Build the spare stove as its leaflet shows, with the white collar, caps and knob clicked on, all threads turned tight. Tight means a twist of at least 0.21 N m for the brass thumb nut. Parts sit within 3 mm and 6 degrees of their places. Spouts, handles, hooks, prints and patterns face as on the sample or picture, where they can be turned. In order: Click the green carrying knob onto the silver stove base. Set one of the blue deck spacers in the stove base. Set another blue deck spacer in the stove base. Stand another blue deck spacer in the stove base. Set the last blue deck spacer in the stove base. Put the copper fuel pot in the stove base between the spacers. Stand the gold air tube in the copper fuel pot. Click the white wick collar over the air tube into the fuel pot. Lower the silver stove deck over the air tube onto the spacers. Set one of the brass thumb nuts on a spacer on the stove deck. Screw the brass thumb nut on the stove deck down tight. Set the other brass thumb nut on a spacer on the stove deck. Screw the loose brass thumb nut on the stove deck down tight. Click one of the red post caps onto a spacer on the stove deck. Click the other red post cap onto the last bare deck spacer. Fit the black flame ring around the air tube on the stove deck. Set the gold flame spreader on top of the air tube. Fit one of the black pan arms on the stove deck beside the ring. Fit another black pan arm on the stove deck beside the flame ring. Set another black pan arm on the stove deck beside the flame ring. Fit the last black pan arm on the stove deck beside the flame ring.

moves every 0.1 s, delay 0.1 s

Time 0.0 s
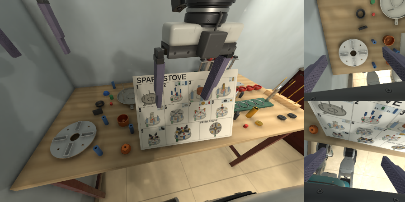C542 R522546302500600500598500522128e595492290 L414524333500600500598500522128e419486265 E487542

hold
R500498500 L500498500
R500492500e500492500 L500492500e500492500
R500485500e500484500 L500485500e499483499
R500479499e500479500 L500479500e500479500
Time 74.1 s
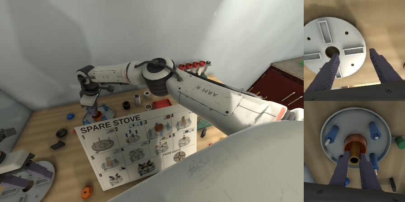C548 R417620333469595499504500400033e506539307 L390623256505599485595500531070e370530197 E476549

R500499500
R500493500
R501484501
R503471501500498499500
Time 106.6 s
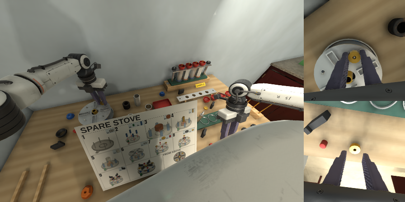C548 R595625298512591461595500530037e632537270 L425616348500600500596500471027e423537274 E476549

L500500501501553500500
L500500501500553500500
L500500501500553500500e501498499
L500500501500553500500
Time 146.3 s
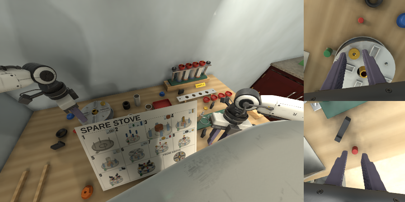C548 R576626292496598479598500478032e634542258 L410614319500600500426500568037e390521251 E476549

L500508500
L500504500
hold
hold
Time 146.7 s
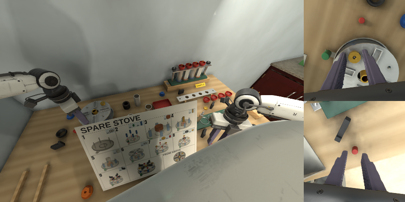C548 R576626292496598479598500478032e634542258 L410616319500600500426500568037e390522251 E476549

L500500500500500500463
hold
hold
hold
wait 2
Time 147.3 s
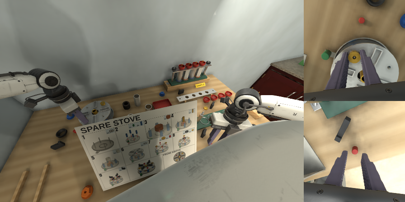C548 R576626292496598479598500478032e634542258 L410617319500600500426500567026e390522251 E476549

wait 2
L500500500500523500500
L500500500500545500500e499502499
L500500500500552500500
L500500500500552501500
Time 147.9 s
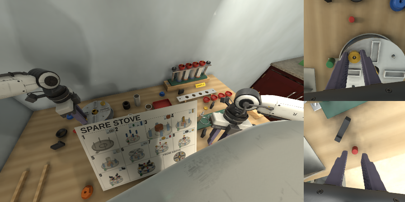C548 R576626292496598479598500478032e634542258 L410616319500600500471500596026e389523251 E476549

L500500500500553501500e499502499
L500500500500553500500
L500500500500553500500
L500500500500553501500e499503499
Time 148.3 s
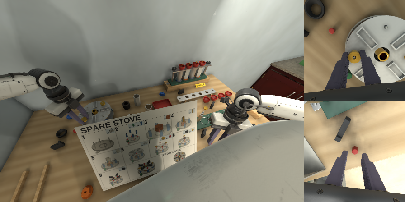C548 R576626292496598479598500478032e634542258 L410616319500600500549500587026e389526251 E476549

L500500501500553501500
L500500501500553500500
L500500501500552500500e499503499
L500500501500552500500
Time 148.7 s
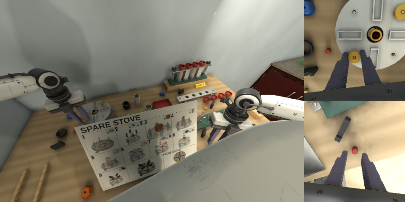C548 R576625292496598479598500478032e634542258 L410616319500600500597500525026e388527250 E476549

L500500501500553501500e500501500
L500500501500553501500
L500500501500553500500
L500500501500553500500e499502498
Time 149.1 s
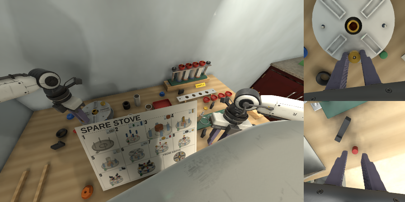C548 R576626292496598479598500478032e634542258 L410617319500600500585500447026e388529250 E476549

L500500501500553501500
L500500501500553501500
L500500501501553500500e499500499
L500500501501552500500
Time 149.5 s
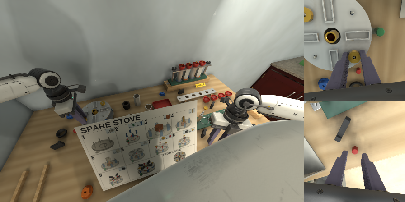C548 R576625292496598479598500478032e634542258 L410616319500600500520500402026e388529250 E476549

L500500500500552500500
L500500500500553500500e499503499
L500500500500553500500
L500500500500553500500e499500498
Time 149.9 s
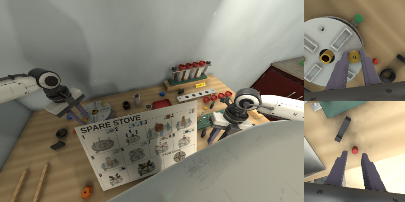C548 R576626292496598479598500478032e634542258 L410617319500600500443500418026e387531250 E476549

L500500500500553500500
L500500500500553500500
L500500500500553500500e499501498
L500500500500549500510
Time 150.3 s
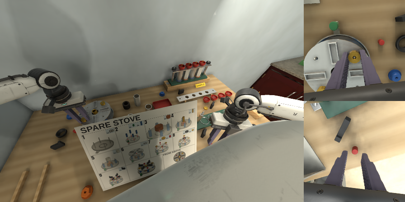C548 R576625292496598479598500478032e634542258 L410616319500600500401500484026e387531249 E476549

L500500500500532500500
L500500500500514500500
hold
hold
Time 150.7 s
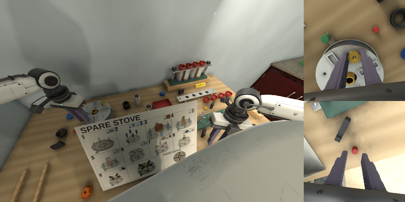C548 R576625292496598479598500478032e634542258 L410616319500600500401500515036e387532249 E476549

L500500500
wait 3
L500500500500478500500e500496499
L500500500500455500500
L500500500500447500500
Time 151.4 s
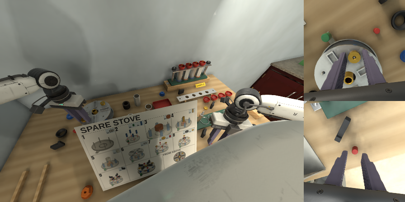C548 R576625292496598479598500478032e634542258 L410616319500600500400500491036e387531250 E476549

L500500500500446500500e500497499
L500500500500446500500
L500500500500447500500
L500500500500447500500e500496499
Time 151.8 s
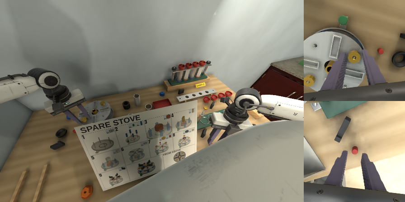C548 R576625292496598479598500478032e634542258 L410616319500600500439500421036e387531250 E476549

L500500500501447500500
L500499500500447500500
L500500500500446500500e501499501
L500500500500446500500
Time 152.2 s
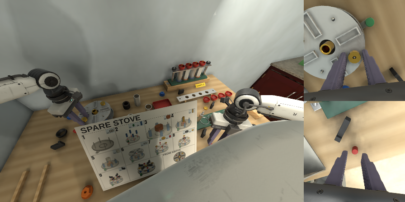C548 R576626292496598479598500478032e634542258 L410616319500600501515501401036e388530250 E476549

L500500500500447499500e501496501
L500500500500447499500
L500500500500447500500
L500500500500447500500e501497501
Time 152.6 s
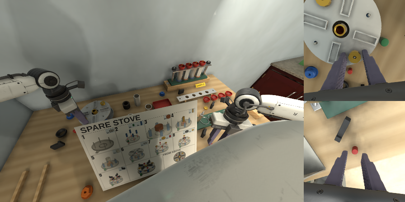C548 R576625292496598479598500478032e634542258 L410616319500600501583500444036e388528250 E476549

L500500500500446500500
L500500500500446500500e502495502
L501501500500447499500
L501500500500447499500
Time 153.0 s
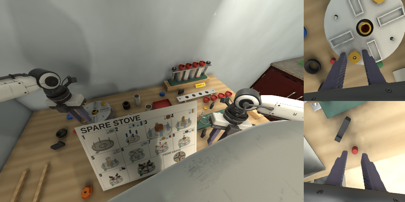C548 R576626292496598479598500478032e634542258 L410617319499600500598500522036e388527250 E476549

L500500500500446500500e501496500
L499500500500446500500
L500499500500447500500e502493501
L500500500500447500500
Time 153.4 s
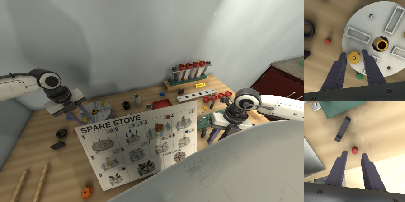C548 R576626292496598479598500478032e634542258 L410617319500600500551500586036e389525251 E476549

L500500500501447500500
L500500500501447499500e501496501
L500500500500446499500
L500500500500446500500
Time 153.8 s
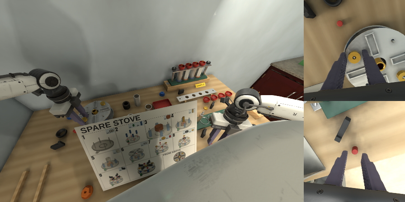C548 R576625292496598479598500478032e634542258 L410616319500600501472499596036e390523251 E476549

L500500500500450500464e502494501
L500500500500468500500
L500499500500486500500
hold
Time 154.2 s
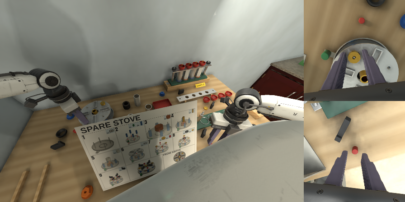C548 R576626292496598479598500478032e634542258 L410617319500600500423500563036e390522252 E476549

L500500500
hold
hold
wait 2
L500500500500523500500
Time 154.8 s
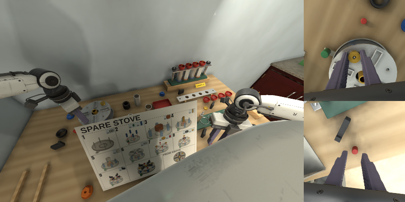C548 R576626292496598479598500478032e634542258 L410617319500600500422500562026e390522252 E476549

L500500500500545500500
L500500500500553500500e498505499
L500500500500553500500
L500500500500553500500e499502499
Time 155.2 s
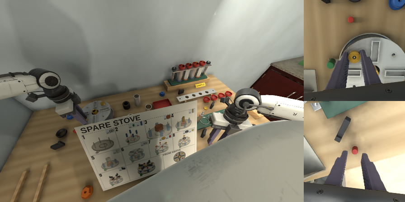C548 R576626292496598479598500478032e634542258 L410617319500600500475500597026e389524251 E476549

L500500500500554500500
L500500500500554501500
L500500500500553501500
L500500501500553500500e500501500
